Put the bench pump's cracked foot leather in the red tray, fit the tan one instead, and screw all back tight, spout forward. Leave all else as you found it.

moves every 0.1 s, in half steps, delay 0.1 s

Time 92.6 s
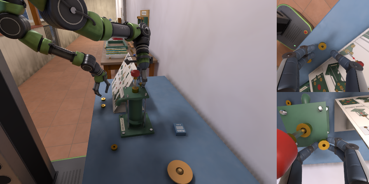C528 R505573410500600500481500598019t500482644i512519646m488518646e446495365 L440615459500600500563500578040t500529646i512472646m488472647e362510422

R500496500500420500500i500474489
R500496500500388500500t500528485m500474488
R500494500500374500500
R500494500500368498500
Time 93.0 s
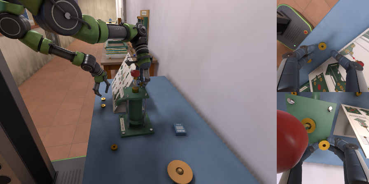C528 R506573410500600500450500587018t500483643i512518646m488518646e442499361 L440615459500600500563500577040t500529646i512472646m488472647e362510422

R500494500500366498500
R500494500500366498500
R500494500501374496500
R500496498501408496500
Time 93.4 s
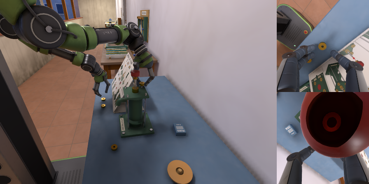C528 R506572411498600500402498521018t500483643i512518646m488518646e432507349 L440615459500600500563500578040t500529646i512472646m488472647e362510422

R500496498
hold
hold
hold
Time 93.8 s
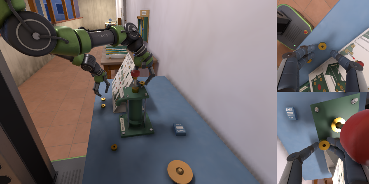C528 R506572411500600500400500491018t500483643i512518646m488518646e430508346 L440615459500600500563500578040t500529646i512472646m488472647e362510422

hold
R496486497500526500500 L511458488500506500500t500504500i500496501m500496500
R496474497500554500500 L526418475500510500500t500508500i500492501m500492500
R498466498500582498500 L547388453500516500500i500493500
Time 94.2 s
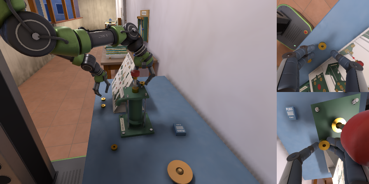C528 R506572411500600500400500493018t500483643i512518646m488518646e430508346 L441614459500600500564500577042t500530646i512471646m488471647e362510422

R498464498500598500500 L565380436500518500500
R498464498500608500500 L578382420500518500500
R503464495500606500500t500527486i500474488 L586386412500518500500i500499500
R527464479498578500500 L589390406498518500500
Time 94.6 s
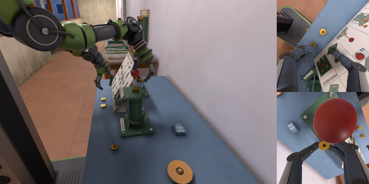C528 R505566410500600501409499541018t500483643i512518646m488518646e434505352 L450595451500600501570500571055t500537646i512465646m488464646e358509427

R556468457498544500500 L588392402498518500500
R581486423 L588392400498516500500
R596512391500502500500 L589394398500516500500
R587538367500494500500 L589394398500516500500
